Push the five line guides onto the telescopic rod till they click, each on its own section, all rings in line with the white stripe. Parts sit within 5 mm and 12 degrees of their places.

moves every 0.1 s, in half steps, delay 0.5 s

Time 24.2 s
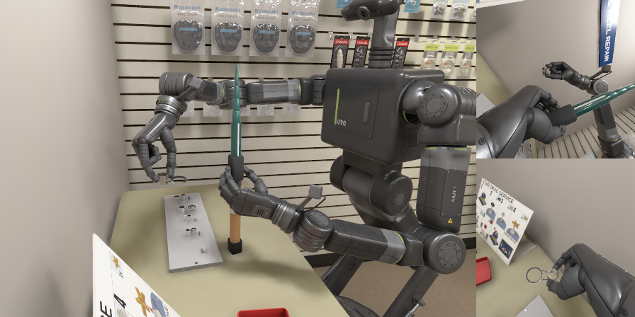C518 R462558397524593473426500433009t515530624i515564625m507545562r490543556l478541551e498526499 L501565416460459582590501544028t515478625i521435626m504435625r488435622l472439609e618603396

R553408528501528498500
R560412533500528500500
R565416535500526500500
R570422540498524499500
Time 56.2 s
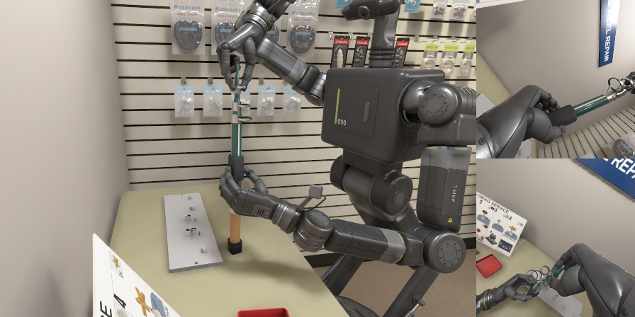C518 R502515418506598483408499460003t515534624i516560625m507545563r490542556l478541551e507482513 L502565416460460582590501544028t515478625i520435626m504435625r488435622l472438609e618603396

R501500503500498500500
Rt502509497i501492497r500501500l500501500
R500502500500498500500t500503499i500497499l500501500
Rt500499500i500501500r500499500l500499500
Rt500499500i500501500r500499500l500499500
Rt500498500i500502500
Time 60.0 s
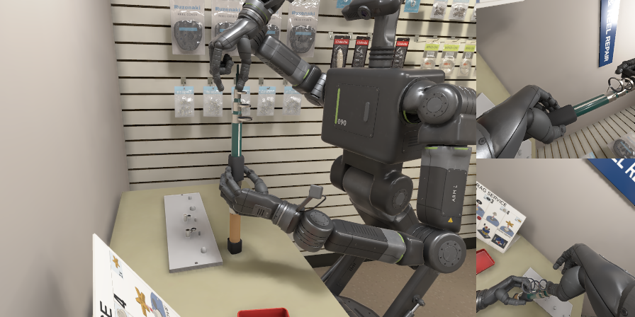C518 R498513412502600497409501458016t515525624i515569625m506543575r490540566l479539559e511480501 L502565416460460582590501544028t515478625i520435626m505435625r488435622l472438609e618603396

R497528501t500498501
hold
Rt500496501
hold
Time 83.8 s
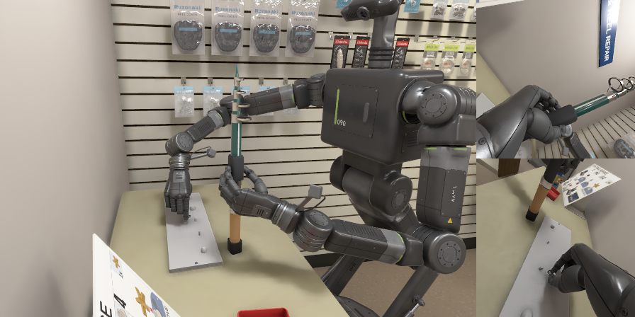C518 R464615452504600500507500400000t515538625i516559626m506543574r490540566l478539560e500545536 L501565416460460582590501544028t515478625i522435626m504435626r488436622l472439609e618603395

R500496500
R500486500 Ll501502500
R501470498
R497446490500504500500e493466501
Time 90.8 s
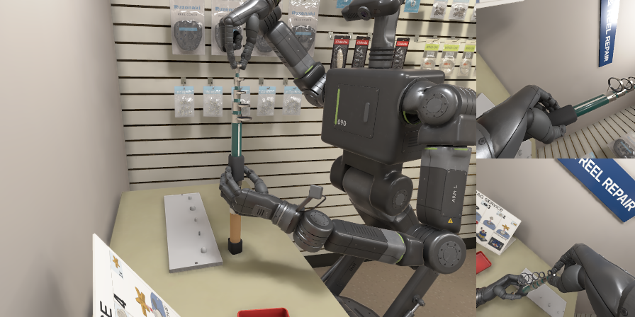C518 R502502417497600495408496461000t516537626i516558626m507544567r490542560l478540555e521465509 L502565416460460582590501544028t515478625i520435626m505435626r488436622l472440609e618603396

R502496501i499504500m500499505r500499504l500500503
R503488499t499498499m500499504r500498503l500500502
R506480496499498497500m500500503r500499503l500500502e510492496
R512480496497496492500m500500502r500500502
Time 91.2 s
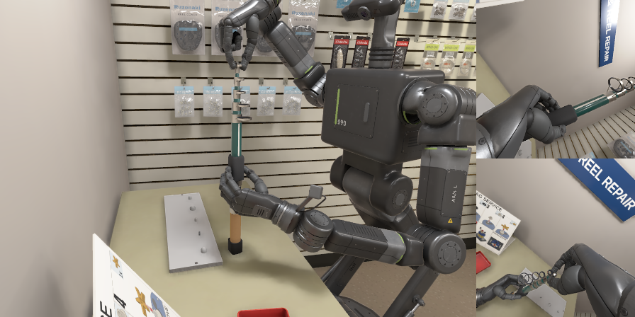C518 R502503418497600495408496461002t516535625i516560626m507544567r490542560l478540555e521465509 L502565416460460582590501544028t515478625i520436626m505435626r488436622l472440609e618603396

R518482499496494490500l501500501
R518488503497494492500r500500501
R517494507m499500501
R512498507l500499501
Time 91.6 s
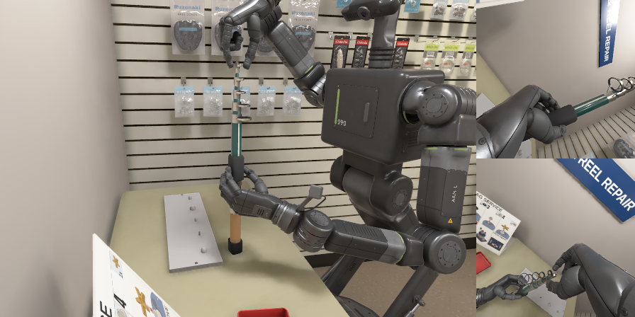C518 R502501417498600495408496461011t515528625i515565626m507543572r490540564l478540557e522465508 L502565416460460582590501544028t515478625i520436626m505435626r488436622l472440609e618603395

hold
hold
hold
Rl501500500
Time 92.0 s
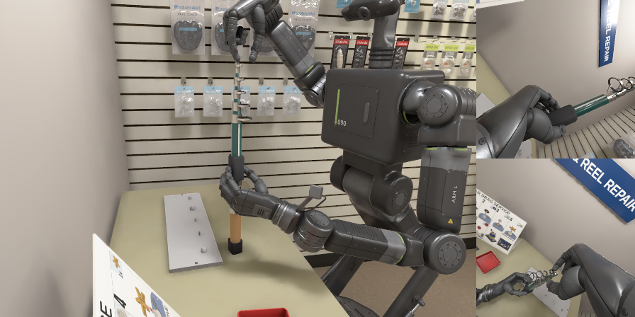C518 R506498417503600493409500458011t515528624i515565626m507543573r490540566l479540559e522465509 L502565416460460582590501544028t515478625i520436626m505435626r488436622l472440609e618603395

Lt498478494i500513496r500502499
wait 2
R499502502
R498506504500502500500
R498506504
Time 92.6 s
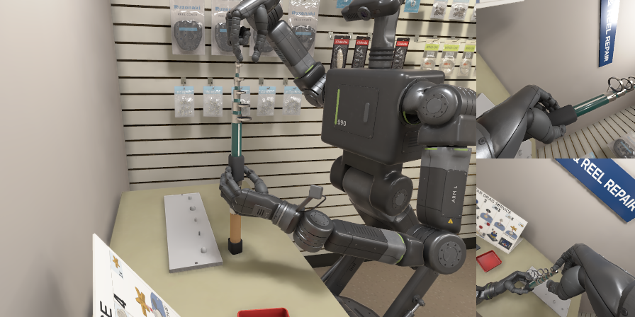C518 R507498417503600493409500458011t515528624i515565626m506543574r490540566l479539559e522464510 L502565416460460582590501544028t515478625i520436626m505435626r488436622l472440609e618603395

R499506502
R499504502
R499504502
hold
R499504502501500498500
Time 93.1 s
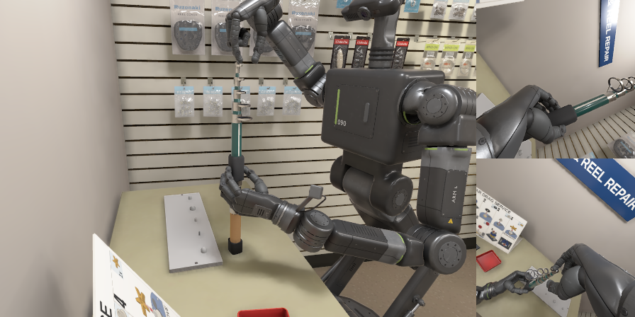C518 R507499418503600493409500458011t515528624i515565626m506543574r490540566l479539559e522465510 L502565416460460582590501544028t515478625i521435626m505435626r488436622l472440609e618603395

hold
hold
hold
R497508501
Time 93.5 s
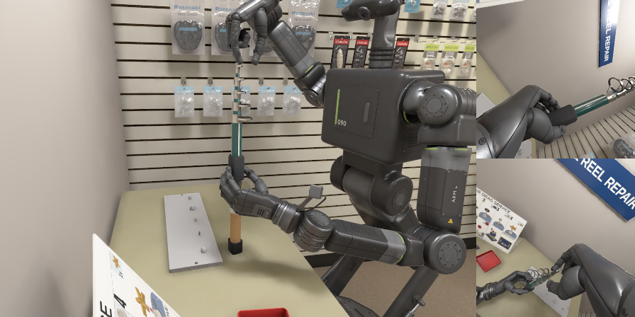C518 R507500418503600492409500459010t515528624i515564625m506543574r490540566l479539559e522465510 L502565416460460582590501544028t515478625i521435626m505435626r488436622l472440609e618603395

R497514501i499502500
R500518500
R500520500
R499522502
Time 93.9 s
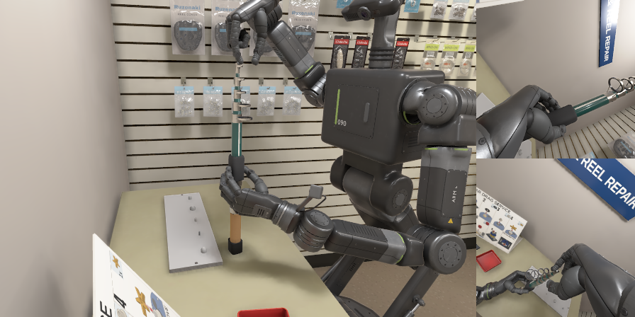C518 R507500418504600493409500458010t515528624i515564625m506543574r490540566l479539559e522465510 L502565416460460582590501544028t515478625i521435626m505435626r488436622l472440609e618603395

R497520501i499504501
Ri499505501
Ri499506502
hold
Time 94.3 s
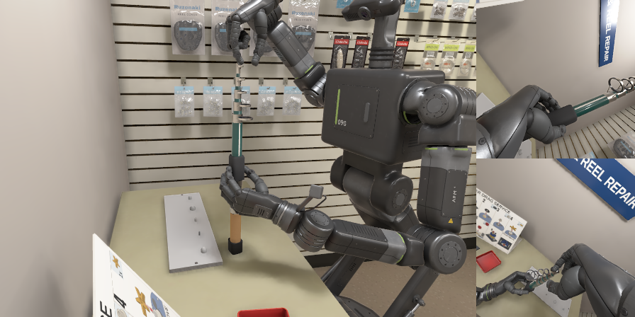C518 R507500418503600492409499459010t515528624i515563625m506543574r490540566l479539559e522465510 L502565416460460582590501544028t515478625i521436626m505435626r488436622l472440609e618603395

Ri499507502
hold
Ri498507502 Lt500478494i500513496m499505498r500501500
Ri498507502
R497512501i498507502
R497502501
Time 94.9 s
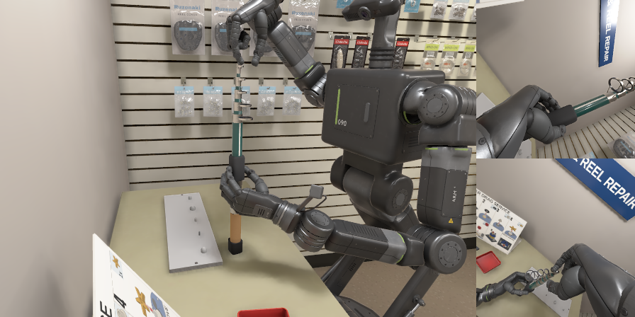C518 R507500418502600491409499459010t515528624i515563625m506543574r490540566l479539559e522465510 L502565416460460582590501544028t515478625i521436626m505435626r488436622l472440609e618603395

R493484506i499507502
R489466515
R482462538i500502500e502492531
R473472560i500496499e495496554
R461484579i500495498e488508571
R451494588i500496499e483518579
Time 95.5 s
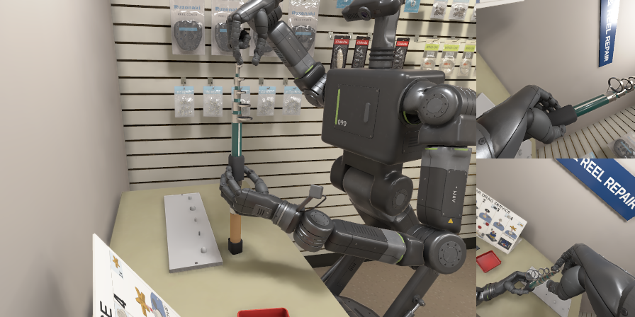C518 R507500418503600492409500458011t515528624i515566626m506543574r490540566l479539559e522465510 L502565416460460582590501544028t515478625i522435626m504435626r487435622l472440609e618603395

R443500591e482526581 L499498502
R441500592i500499500e486528581 L500492500
R441502592e490532578 L504472500496502498500
R444500589e494532573 L508450501492506499500
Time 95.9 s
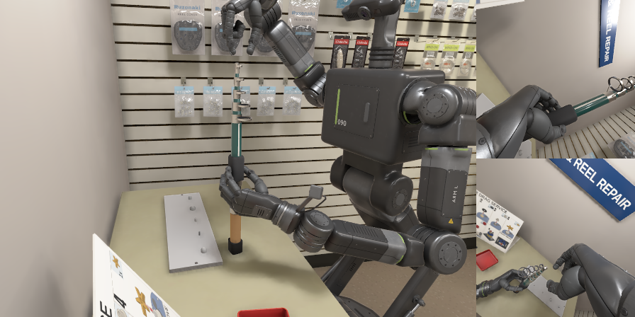C518 R503494424504600493409501458013t515528624i515569627m506543574r490540566l479539559e522464516 L502565415460460582590501544028t515478625i522435626m504435626r487436622l472440609e618603395

R453500578e495528559 L516444502483512495500
R461500564e498524547 L522450505476516490500
R477500536 L526470506472518489500
R490500513 L528490511470518490500
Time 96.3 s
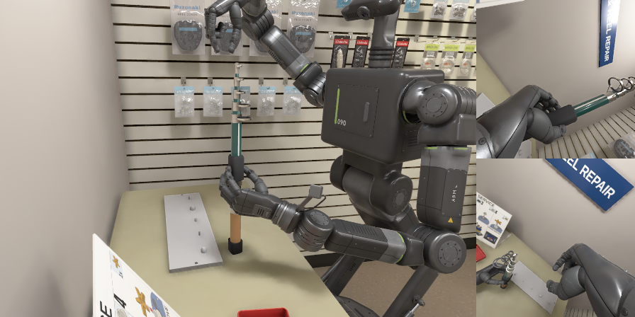C518 R492494444504600493409501459011t515528624i515565626m506543574r490540566l479539559e518469533 L501565416460460582590501544028t515478625i522435626m504435626r487436622l472440609e618603395

L527508518467516491500e504438428
R502498501 L527522524467514491500e502444442
L524536531464514492500
L522546537464512492500
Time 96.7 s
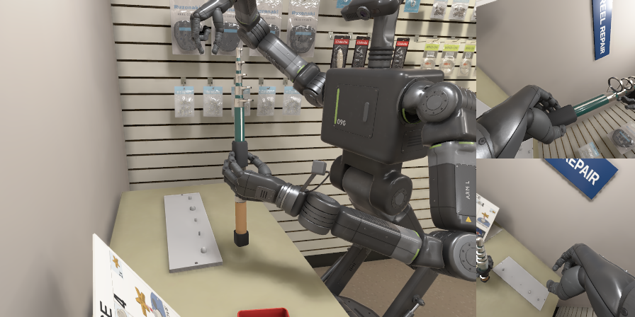C518 R481494461504600492409501458011t515528624i515565626m506543574r490540566l479539559e517475546 L504555417465471589593502537028t515478625i522436626m504435626r487436622l472440609e618594375

L517558544464510494500
L511566548464508494500
L505566552462504493500
L499562556462502493500
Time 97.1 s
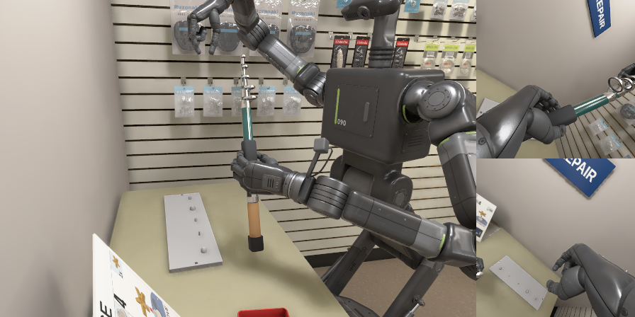C518 R479494462504600493409501458011t515528624i515565626m506543574r490540566l479539559e517476547 L510558421474495597597502526028t515478625i522436626m504435626r487436622l472440609e618581359

L494556556461500495500
L491554553461500495500
Ri501500500 L492552551462500493500
L492552551462500493500
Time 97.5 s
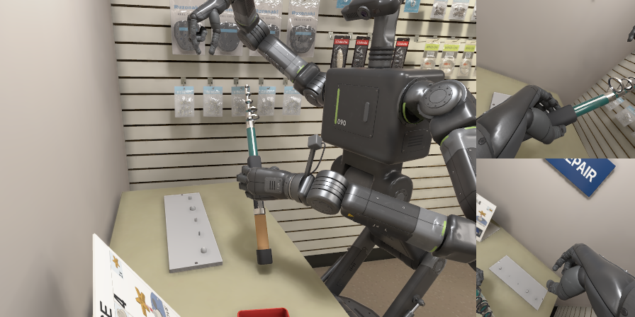C518 R479494462504600493409501459011t515528624i515565626m506543574r490540566l479539559e517476548 L514571429482522596598503518028t515478625i522436626m504435626r487436622l472440609e616575355

L492554546461500495500
Ri499500500 L494558541461500495500
L496560535463500496500
L497558529466500495500
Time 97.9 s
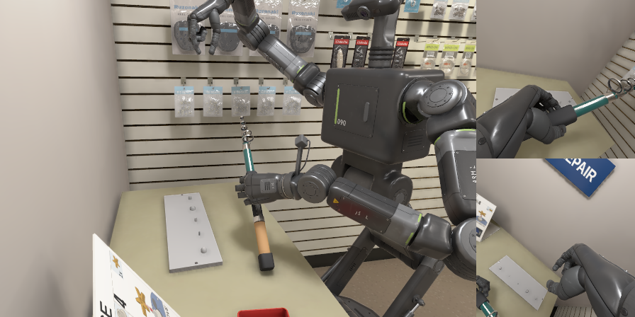C518 R479494463504600493409501459011t515528624i515565626m506543574r490540566l479539559e517476547 L513585441485548586599503516028t515478625i522435626m504435626r487436622l472440609e608580360

L497546523474500496500
L498530514481500499500
L501514507
hold
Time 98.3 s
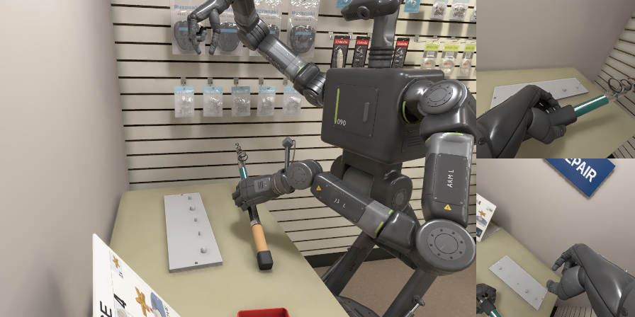C518 R479494463504600493409501459011t515528624i516565626m506543574r490540566l479539559e517476547 L511598450488571569599502515028t515478625i522435626m504435626r487436622l472440609e599586370

L503498499500500500500
hold
hold
hold
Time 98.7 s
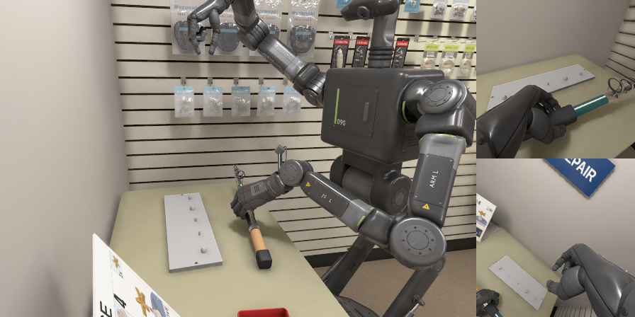C518 R479494463504600493409501459011t515528624i515565626m506543574r490540566l479539559e517476547 L510609454490584553599502515028t515478625i522435626m504435626r487436622l472440609e594589377

hold
R505496498
R506496496
Lr500502500l499501499
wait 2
L501510503494500498500r501503499l500502500
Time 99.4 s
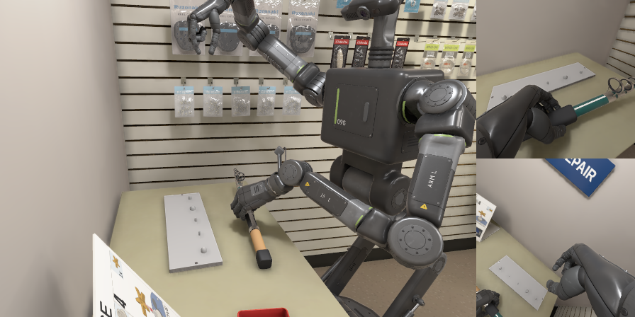C518 R479494463504600493409501459011t515528624i515565626m506543574r490540566l479539559e517476547 L510609455490585552599503515028t515478625i522435626m504435626r487436622l472440609e593589378

L502522505489500495500
L501528507485500494500
L501528507485500494500t499483496i499510497m501503499r500502500l500501500
L500520504488500497500t500494499i500503499m500501500r500501500l500500499
